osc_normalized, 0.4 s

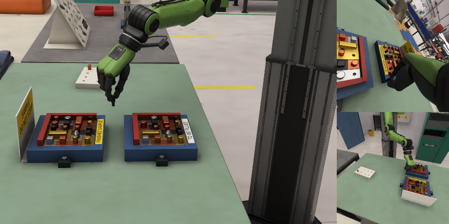R 619 -337 95, -7 -19 -98, 98 -17 -4, 2, tips 16 34 124, 16 56 126, 7 45 63, -10 43 55. Base. Camera 1578 375 558, -80 -45 -39, -50 87 4

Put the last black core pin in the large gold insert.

[0.136, 0.459, -0.006, -0.028, -0.030, 0.366, 1.00, 0.000, 0.000, 0.000, 0.000, 0.000, 0.000, 0.000, 0.000, 0.000, 0.000, 0.000, 0.000, 0.000, 0.000, 0.000]
